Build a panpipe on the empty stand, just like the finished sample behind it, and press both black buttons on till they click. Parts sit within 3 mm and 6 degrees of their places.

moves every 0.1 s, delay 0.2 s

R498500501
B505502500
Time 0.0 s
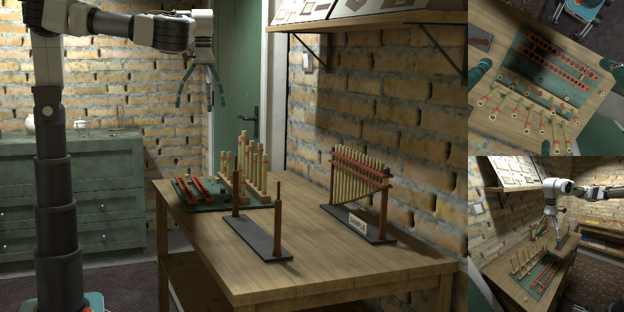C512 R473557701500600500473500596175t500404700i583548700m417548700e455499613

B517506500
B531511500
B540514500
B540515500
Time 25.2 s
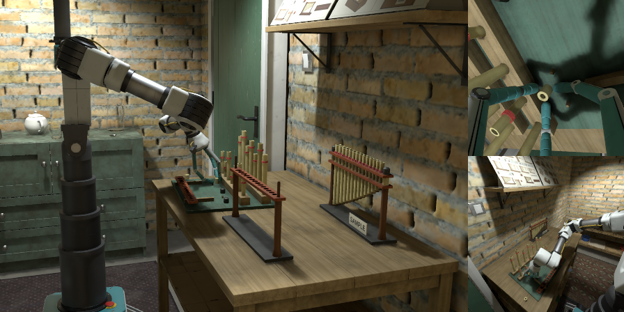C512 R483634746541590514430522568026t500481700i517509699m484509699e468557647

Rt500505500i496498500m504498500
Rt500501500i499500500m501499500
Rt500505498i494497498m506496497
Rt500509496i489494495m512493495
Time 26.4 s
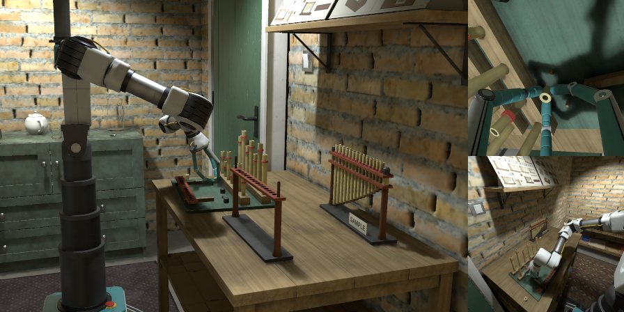C512 R483634746541590514430522568014t500488699i512507699m488507699e468557647

R499466501
R499455500
R501448497e512469495
R502446491499500501500
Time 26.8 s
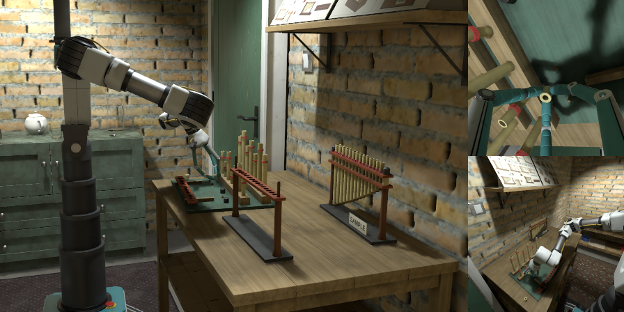C512 R483629746541590514430522568014t500488699i512507699m488507699e469555647

R504448480499500502500
R506453468498500504500
R509463454498500506500
R512472443497500507500
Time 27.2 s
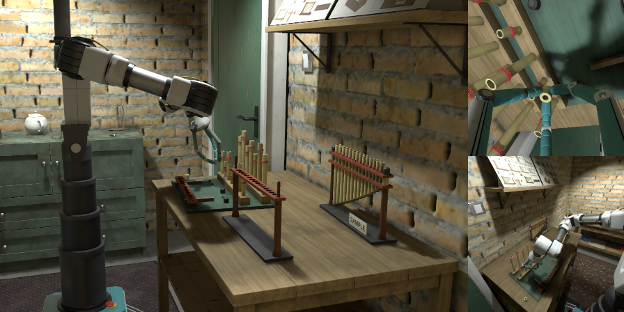C512 R483614744541590514430521568014t500488699i512507699m488507699e473545644

R513478436497500508500
R514481433497500508500
R514482432497500509500
R514483432496500509500e482474436
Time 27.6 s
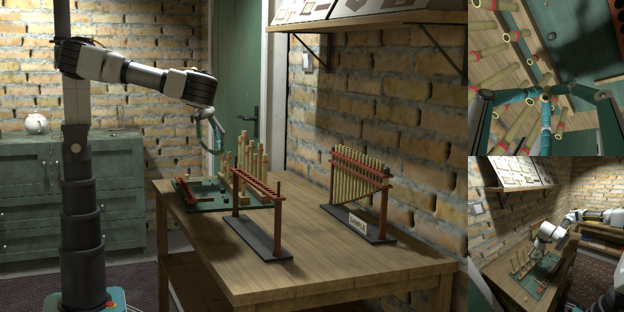C512 R487602726534593512428518567014t500488699i512507699m489507699e473538627

R515482432496500509500
R515482432496500509500
R514482432496500509500
R514482432497500508500
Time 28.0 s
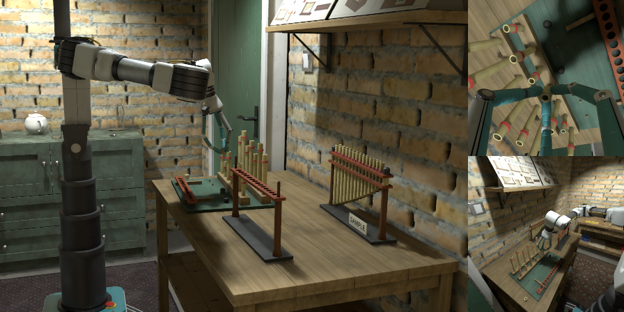C512 R491596703525596509426513567014t500488699i512507699m489507699e467531606

R514483432497500508500
R515482432496500508500t500507498
R515482432496500509500
R514483433496500509500e472484467
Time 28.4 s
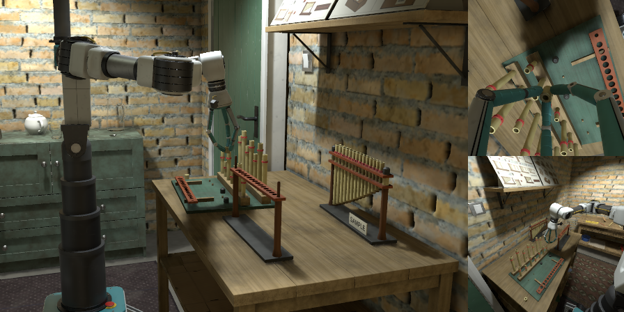C512 R495590681516599506425508566014t500488699i512507699m489507699e458525589

R513484437497501508500e475486473
R511485443497500507500e478488477
R508489456497500506500e485492485
R506492468
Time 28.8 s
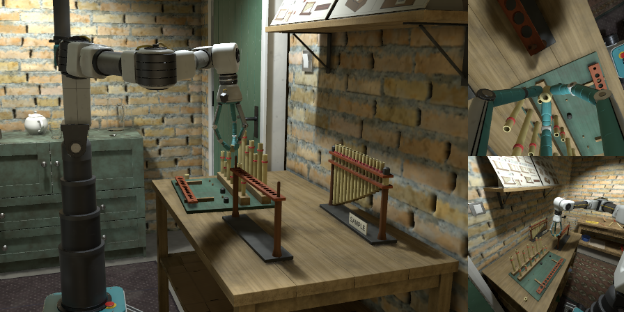C512 R499585661507600503425503566014t500488699i512507699m489507699e449520578

R503495482
hold
hold
hold
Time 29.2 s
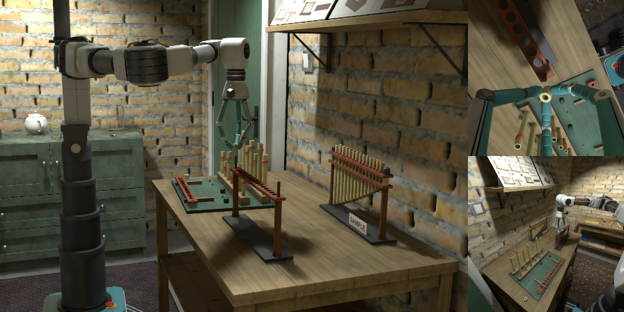C512 R502582646501600501425500566014t500488699i512507699m489507699e445518574

hold
hold
R498501500501500498500
R497502499502500495500
R496504496504500490500
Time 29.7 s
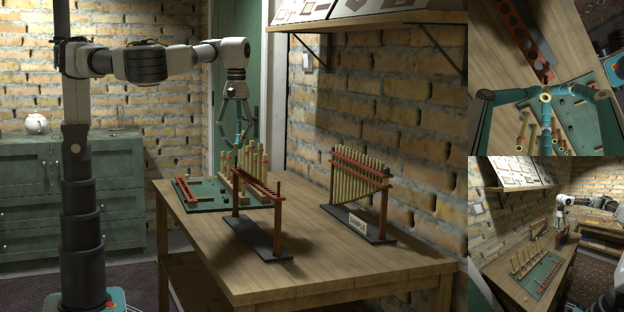C512 R502581645501600500425500566014t500488699i512507699m489507699e445518573

R495505495505500487500
R494505494506500485500
R494505495506500485500
R495505496505500488500
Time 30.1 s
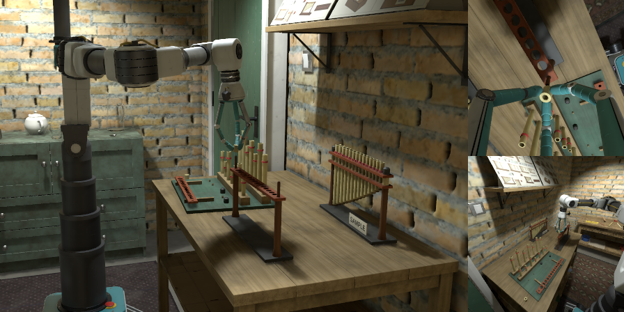C512 R502582644509600504425505566014t500488699i512507699m489507699e439519569

R495505497504500491500
R497505498
R498507499
R499508500
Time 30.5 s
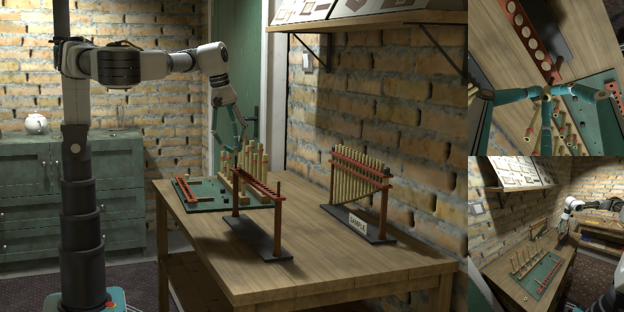C512 R502584643523597509426511567014t500488699i512507699m489507699e430520563

R499508501
R499508501
R498508501
R498508501
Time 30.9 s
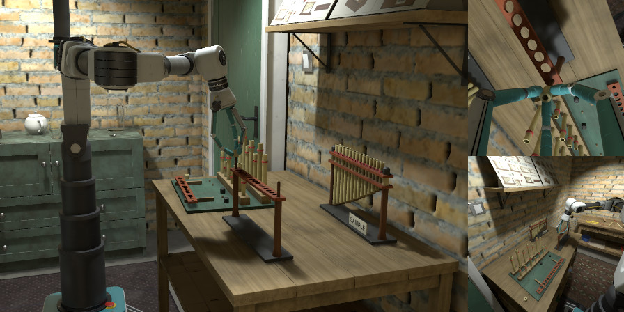C512 R502586642525596510427512567014t500488699i512507699m489507699e429520562

R499508500
R499508500
R499508500
R498508501
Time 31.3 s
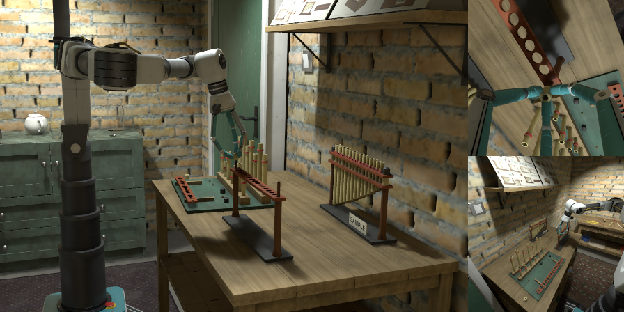C512 R502588642525596510426512567014t500488699i512507699m489507699e428521562

R498508501
R499508501
R499508501
R499507501
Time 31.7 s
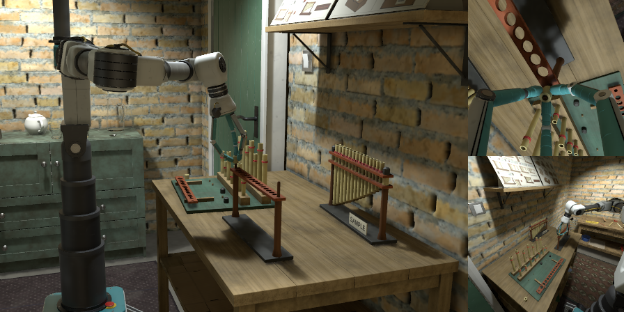C512 R502591642525596510426512567014t500488699i512507699m489507699e428521562

R499507501
R498507501
R498508501
hold
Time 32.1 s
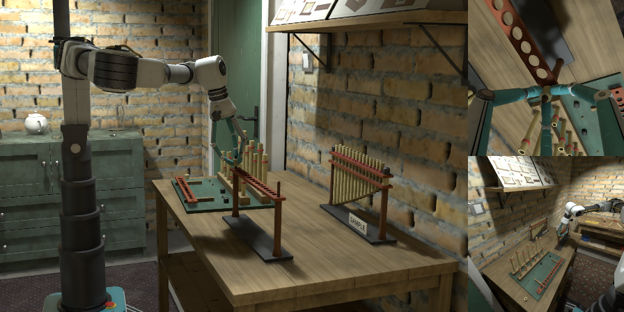C512 R502593642525596510426512567014t500488699i512507699m489507699e429522562

hold
hold
hold
Rt500505499i491496497m508494497
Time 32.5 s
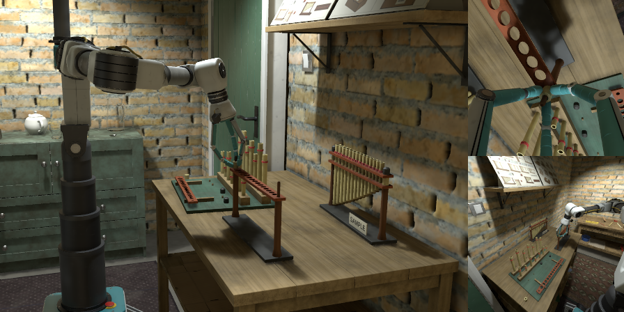C512 R502595642525596510426512567014t500488699i512507699m489507699e428522562

Rt500502500i497499499m503498499
Rt500499500i501500500m499500500
Ri501501500m499501500
Rt500498499i502501500m499501500
Rt500498500i502501500m498501500
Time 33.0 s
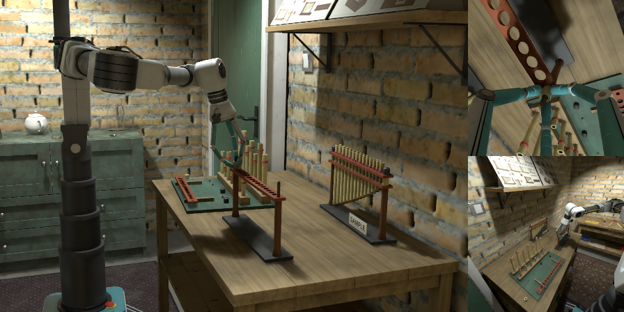C512 R502595642525596510427512567016t500487699i513507699m488507699e428522562

Rt500495500i504502500m496502500
hold
Rt500496500
hold
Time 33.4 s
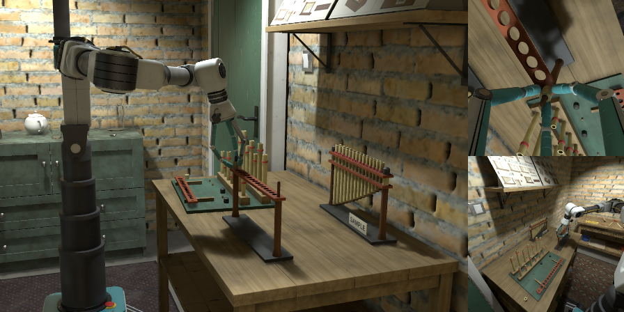C512 R502595642525596510427512567020t500484699i515508699m486509699e428522562

R499499501m499500500
R499491501
R498482503t500499500i501501500m498501500
R495472511499500500500m499501500
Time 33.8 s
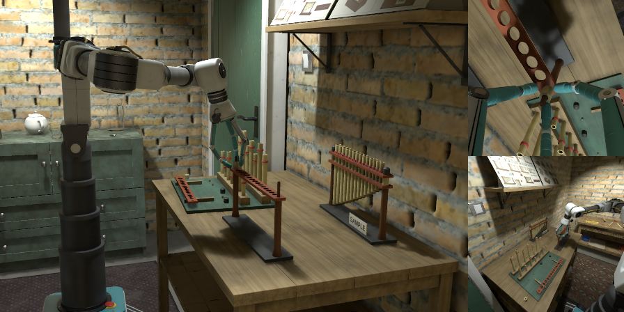C512 R502595642525596510427512567028t500480699i517510699m483510699e428522562

R491468521499500501500
R487475533499500502500
R483486543499500503500e529496520
R479502552499500503500
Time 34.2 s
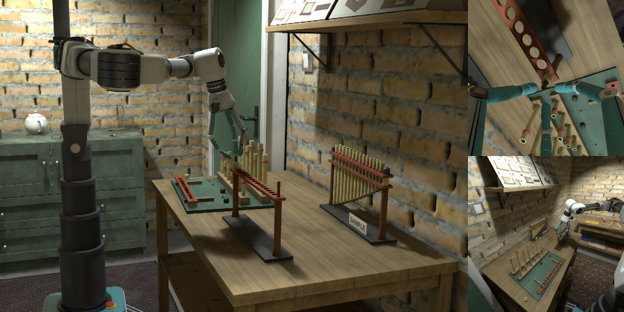C512 R500586646525596510427512567030t500479699i518511699m481511699e430521563

R476514558498500503500
R474522563498500503500
R473525565499500504500
R474526565499500504500e541514546
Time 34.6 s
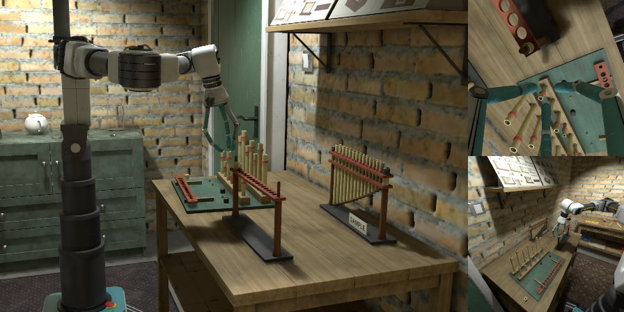C512 R494587663522597508426511567030t500479699i518511699m481511699e442522571

R473526565499500504500e539514549
R473526565499500503500e537514554
R473526566499500503500
R473527566499500503500
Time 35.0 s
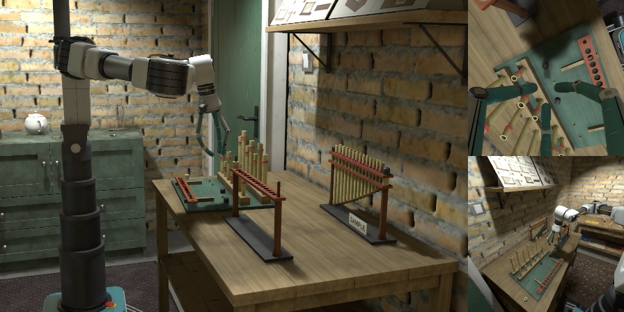C512 R486595683517598506426509567030t500479699i518511699m481511699e456527587

R473527566499500504500
R473527565499500504500
R473526565499500504500
R473527565499500503500
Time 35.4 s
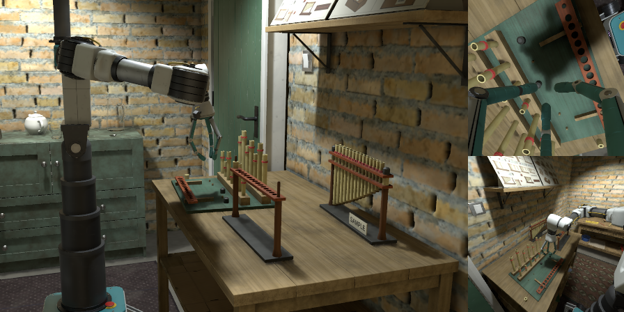C512 R477604705513599505426507566030t500479699i518511699m481511699e468533608

R473527565499500503500
R473526565499500503500e505515567
R473526565499500504500e501514566
R473526565499500504500e496515566
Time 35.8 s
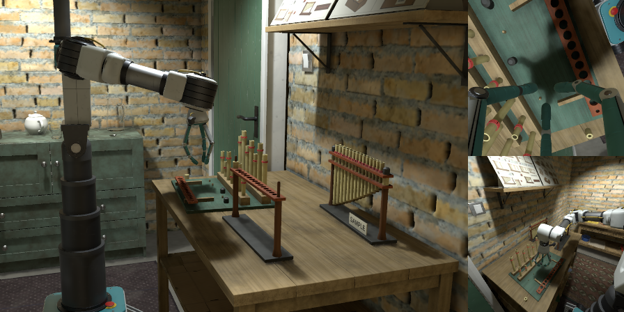C512 R470611723510599503425505566030t500479699i518511699m481511699e473540630

R473527566e492515566
R473527566499500503500
R473527565499500503500
R475524560499500503500
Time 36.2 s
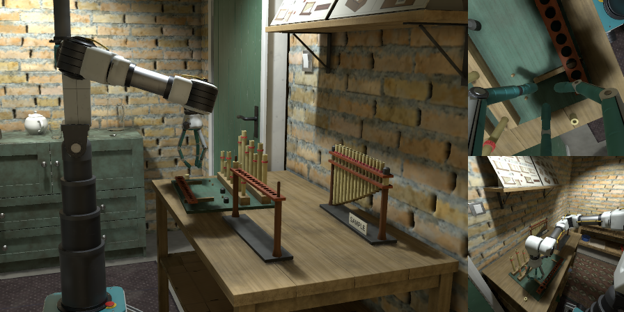C512 R461621747505600501425503566030t500479699i518511699m481511699e472546653

R477522554500500503500
R482517542
R487513531
R492508518
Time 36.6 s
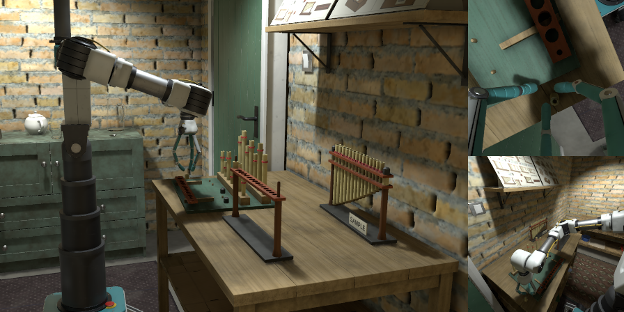C512 R453628766501600499425501566030t500479699i518511699m481511699e467550674

R496504509500499500500
R498502503
R499501501500500500500
hold
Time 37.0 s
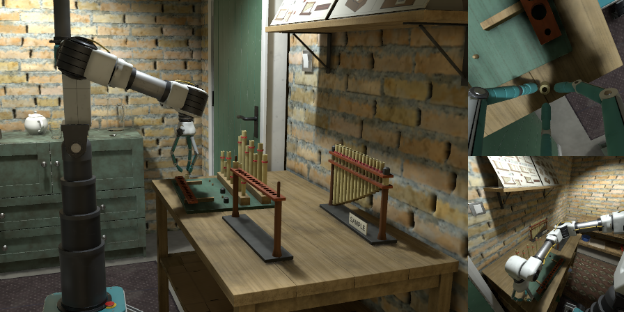C512 R451631772500600500425500566030t500479699i518511699m481511699e463552681

hold
R499506500
R500511500
R500515500
R500516501
R500515501
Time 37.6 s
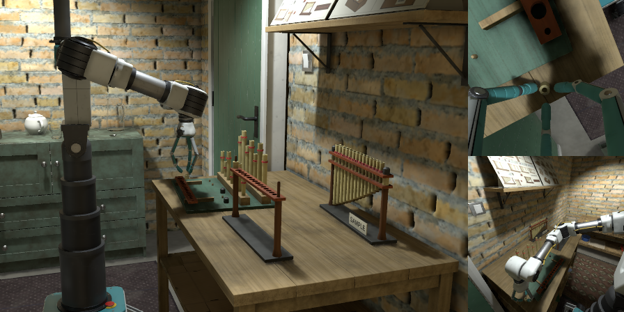C512 R451632772500600500425500566030t500479699i518511699m481511699e463553681

R499513501
hold
R499505500
hold
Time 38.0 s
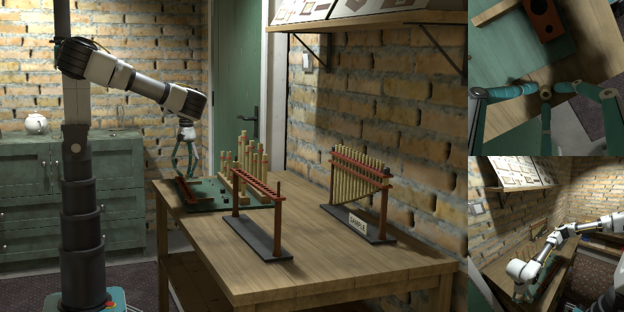C512 R451637772500600500425500566030t500479699i518511699m481511699e462555681

Rt500502500i499499500m502499500
Rt500504500i497498500m504497500
hold
Rt500504500i497498500m504497500
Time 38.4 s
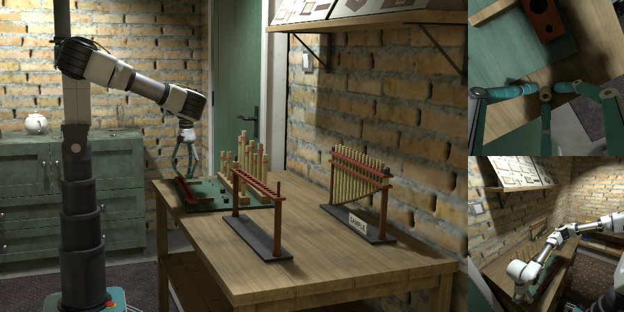C512 R451638772500600500425500566030t500479699i518511699m482511699e462556681

Rt500504500i497498500m504498500
Rt500504500i497498500m504498500
Rt500504500i497498500m504498500
Rt500504500i496498500m504498500
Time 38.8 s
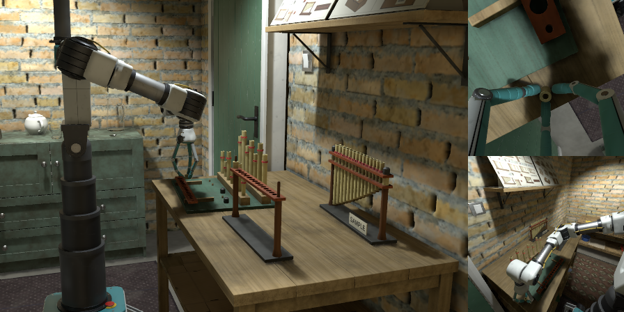C512 R451638772500600500425500566020t500484699i515508699m486508699e462556681

Rt500503499i496498499m505497498
Rt500506497i491495496m510494495
Rt500508496i488493495m512493494
hold
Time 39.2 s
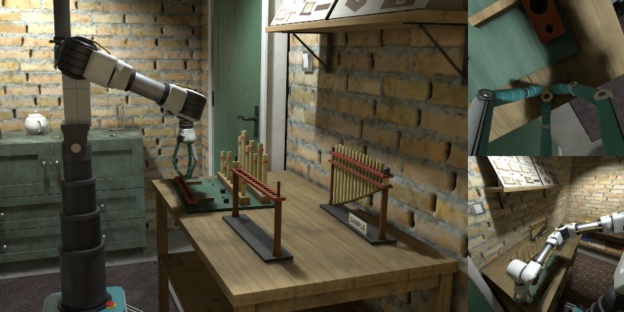C512 R451638772500600500425500566015t500487700i513507700m489507700e462556681

Rm510494496
hold
hold
R499491500
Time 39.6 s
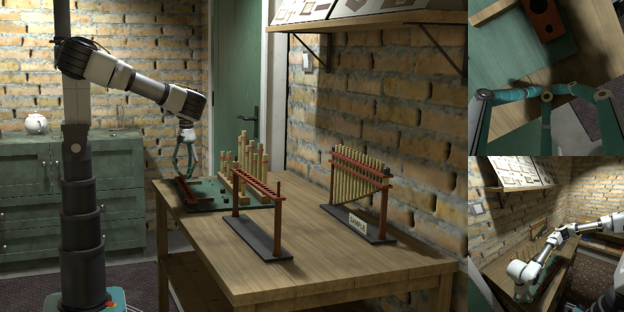C512 R451638772500600500425500566013t500487698i512507699m490506699e462556681

R500481497
R504471489
R508467478e517480477
R514468463e521480462
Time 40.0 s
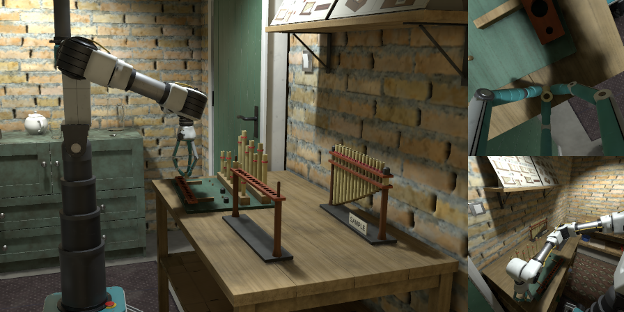C512 R451634771500600500425500566013t500487698i512507699m490506699e462555681

R519471449e523480448
R522474440
R524475436
R524476434
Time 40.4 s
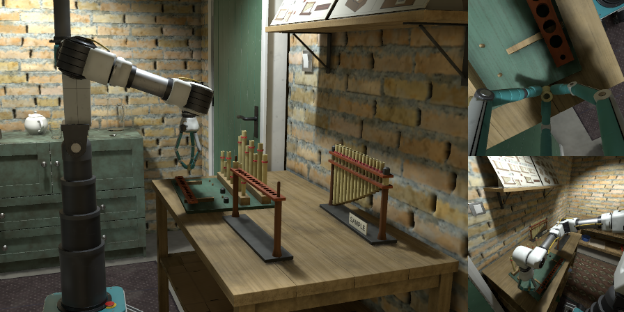C512 R455625761500600500425500566013t500487698i512507699m490506699e468549670

R524475434
R524476434
R524476435
R525476434
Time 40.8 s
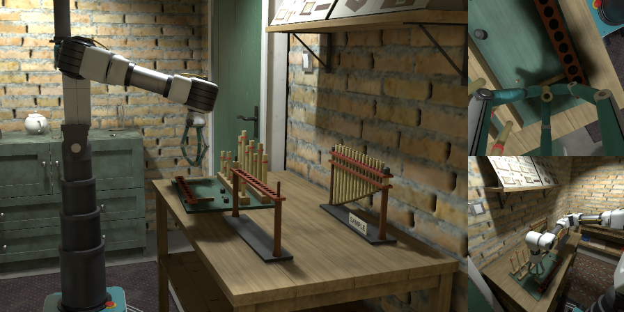C512 R464616737500600501425500566013t500487698i512507699m490506699e473544648

R525475434
R524475434
R524476435e486475435
R524475435t500507498i488495495m510493496
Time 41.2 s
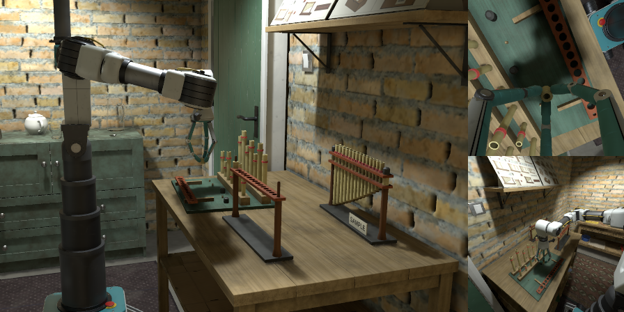C512 R473607715500600501425500566013t500487698i512507699m490506699e473539626

R525475435
R524475434
R524475434
R524475434
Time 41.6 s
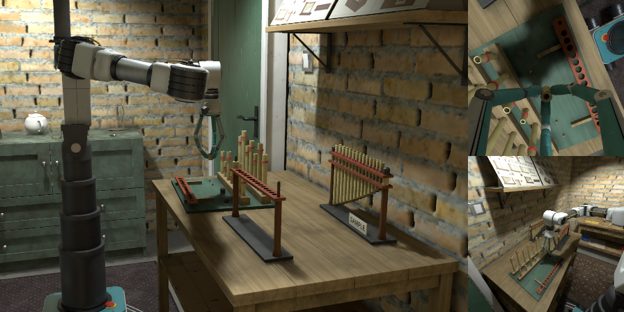C512 R481599694500600501425500566013t500487698i512507698m489505699e467532606

R524476434
R524475434
R524476435
R524476435i490493496m511494496e467482462
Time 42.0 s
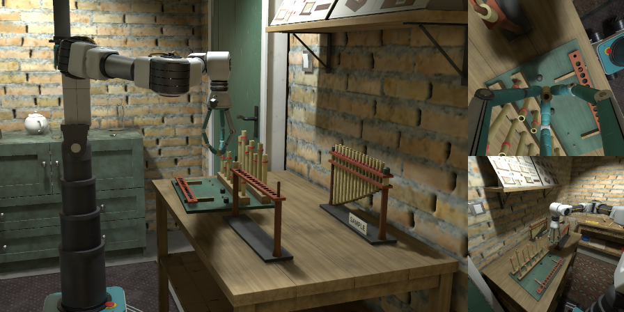C512 R489591672500600500425500566013t500487698i512507698m489505699e458526588

R524478434
R525483433
R525490432
R526496431
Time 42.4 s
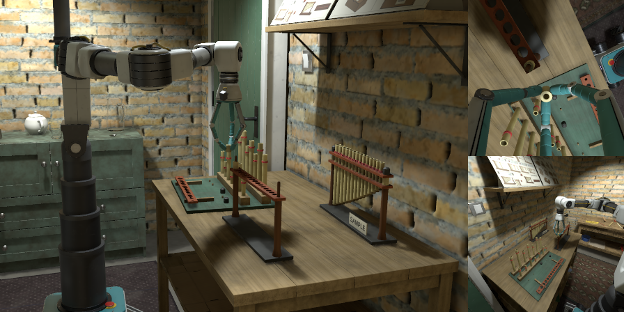C512 R497583650500600500425500566013t500487698i512506698m489505699e447521576

R526499430
R526500430
R526500430
R525501430
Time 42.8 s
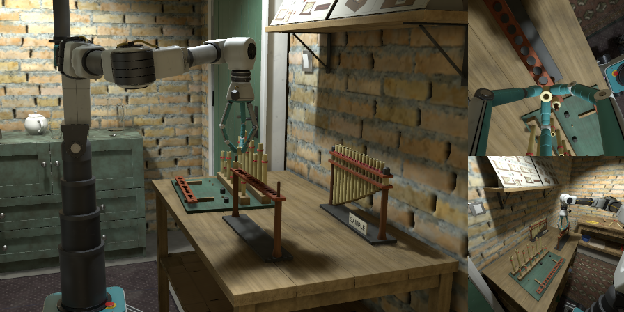C512 R506582628500600501425499566013t500487698i512506698m489506699e438520568

R525501430
R525501430e493497495
R526501430e497496498
R526500430
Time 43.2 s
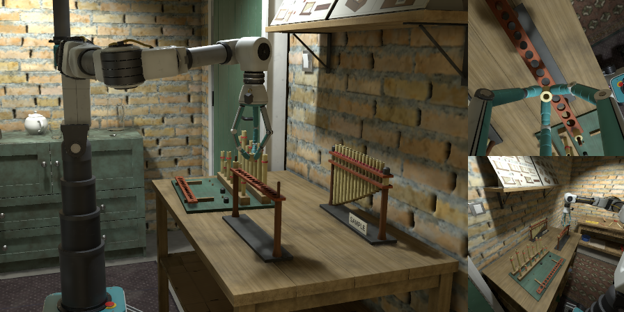C512 R515582605499600501425499566013t500487698i512506698m489506699e432519564

R525500431
R523500435
R521500442
R516501454
